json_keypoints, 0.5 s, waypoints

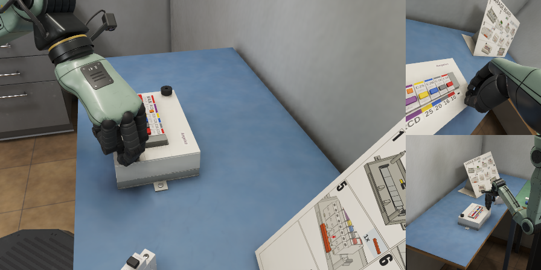R 132 -422 81, 0 0 -100, -26 -97 0, 15, tips 22 36 149, 29 72 151, 7 68 149, -13 50 69. Base. Camera -196 -732 451, 71 35 -61, 46 -89 3
{"arm": {"points": [131.9, -421.4, 200.8, 136.6, -405.1, 80.8, 127.5, -438.4, 80.9], "thumb": [22.2, 36.3, 148.8], "index": [28.5, 71.9, 151.2], "middle": [6.9, 68.0, 149.0], "ring": [-13.3, 49.8, 69.3]}, "base": [0.0, 0.0, 0.000]}

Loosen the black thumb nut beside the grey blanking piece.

{"arm": {"points": [131.7, -421.1, 199.9, 129.8, -411.1, 79.9, 133.9, -430.6, 79.9], "thumb": [21.3, 77.7, 130.5], "index": [26.1, 45.5, 139.2], "middle": [6.8, 52.4, 140.7], "ring": [-13.3, 51.2, 67.7]}}
